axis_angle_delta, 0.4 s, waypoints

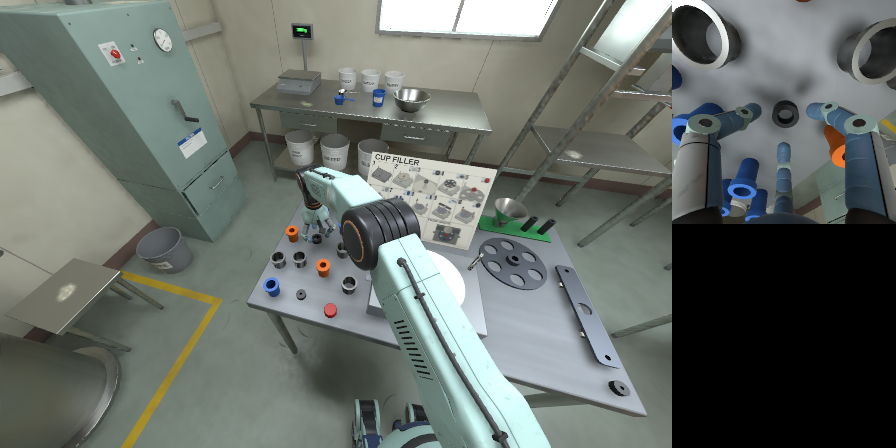R 575 325 53, 0 -1 -100, 12 99 -1, 59, tips 0 -38 147, 33 19 147, -32 19 147. Base. Camera 52 216 706, 66 5 -75, 7 -100 0

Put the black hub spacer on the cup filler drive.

position: 0.3 0.5 -0.5; rotation: 0.83 -0.56 0.05 0.4; gripper: 5.9; index: 0.1 0.0 0.0; middle: 0.0 0.0 -0.1
base: 0.0 0.0 0.0
